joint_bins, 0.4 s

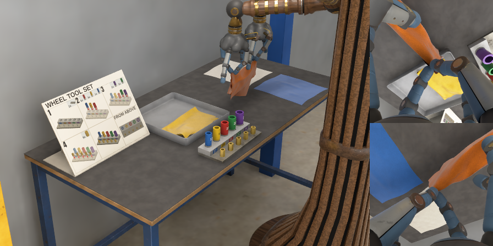R joints 64 60 -110 124 54 -92 52, 494 -212 206, 0 -1 -100, 98 21 0, 0, tips 0 5 177, 116 0 177, 0 18 176, -115 0 177. L joints -91 68 108 114 -62 -83 -17, 494 -13 207, 0 0 -100, -98 -20 0, 0, tips 0 10 177, 116 0 177, 0 -8 177, -116 0 177. Torso joints 600. Base. Camera -778 1902 1166, 56 -69 -47, -78 -63 0

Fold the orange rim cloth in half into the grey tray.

129 126 126 123 127 131 126 0 128 128 128 128 128 128 128 128 128 128 128 128 127 125 130 125 131 132 130 0 128 128 128 128 128 128 128 128 128 128 128 128 128 128 128 128
